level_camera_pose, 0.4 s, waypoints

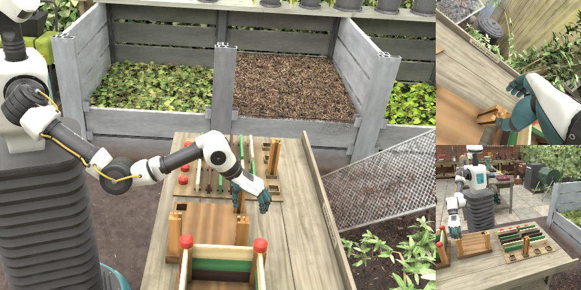R 139 810 957, 1 100 0, 100 -2 -2, 63, tips 15 8 124, 21 86 125, 4 85 125, -13 86 121, -28 88 109. Base. Camera 1045, 3 53 85, 100 -5 0
R535703489501600500600498498063t500500500i500500500m500500500r500500500l500500500 B500500500

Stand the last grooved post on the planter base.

R537700494501600499600499492063t500499500i500501500
